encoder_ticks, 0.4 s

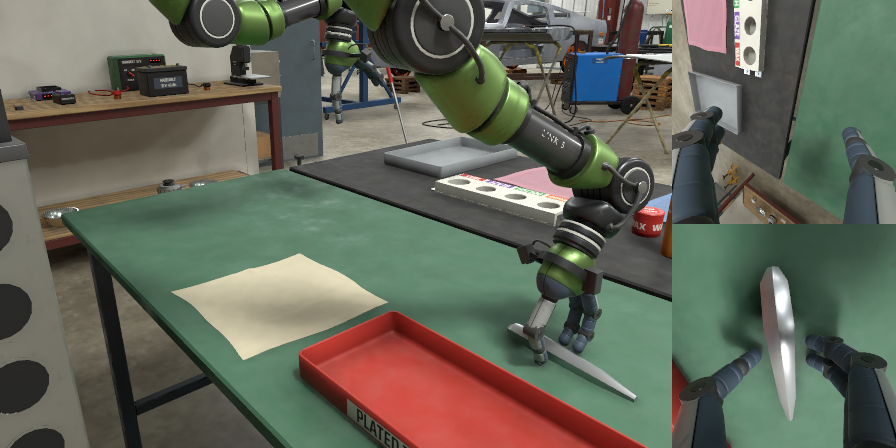R joints 26 35 25 -11 -98 -15, 481 -438 16, 1 0 -100, 99 -16 1, 48, tips 0 -34 145, 12 32 146, -12 32 146. L joints 0 38 67 0 -116 0, 727 221 276, 48 0 -88, -88 0 -48, 126, tips 0 75 145, 12 -74 147, -12 -74 147. Torso joints 811. Base. Camera -180 -736 450, 61 71 -35, 75 -66 -2
2345,2441,2335,1927,934,1882,48,0,-34,145,12,32,146,-12,32,146,2048,2476,2807,2048,734,2048,126,0,75,145,12,-74,147,-12,-74,147,811,0,0,2048

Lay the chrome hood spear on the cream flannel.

2345,2425,2363,1929,930,1879,25,0,-21,145,12,19,146,-12,19,146,2044,2448,2842,2048,735,2052,108,0,63,146,12,-61,147,-12,-61,147,810,0,0,2048
